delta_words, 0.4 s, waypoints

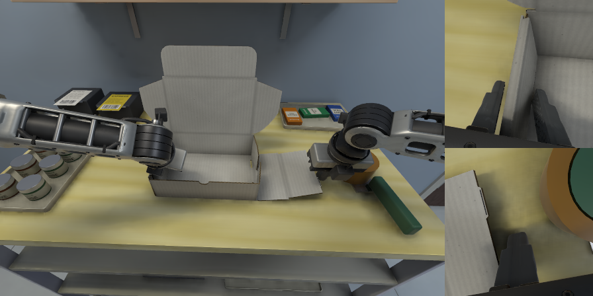R 256 388 336, 7 95 31, 100 -4 -8, 0. L -158 380 381, -19 78 60, 96 29 -7, 34. Base. Head 0 41. Camera 409, 0 66 75, 100 0 0

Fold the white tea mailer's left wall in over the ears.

R away 1 tipaway 0 open 1 L left 2 down 18 near 2 tipaway 1 B500500500
